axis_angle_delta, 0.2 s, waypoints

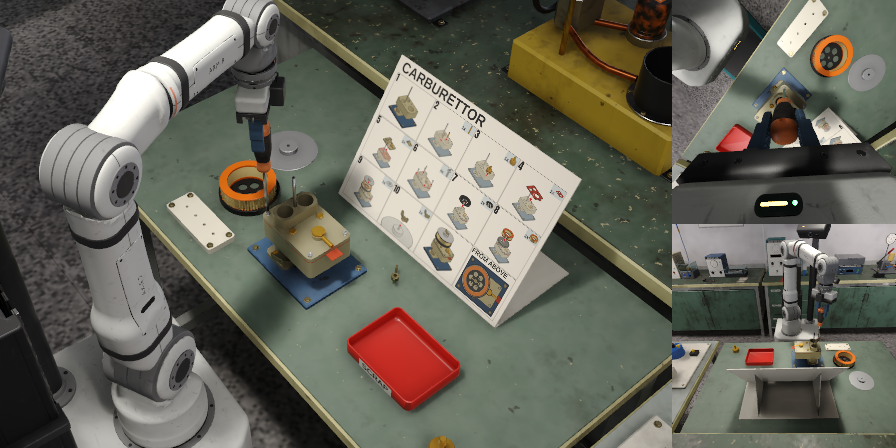R 373 163 284, -1 -1 -100, 64 77 -1, 31. Base. Camera -184 -829 1292, 40 55 -73, 81 -58 0

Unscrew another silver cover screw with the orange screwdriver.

position: 0.1 0.0 0.1; rotation: -0.01 -0.01 -1.00 31.0; gripper: 0.0
base: 0.0 0.0 0.0
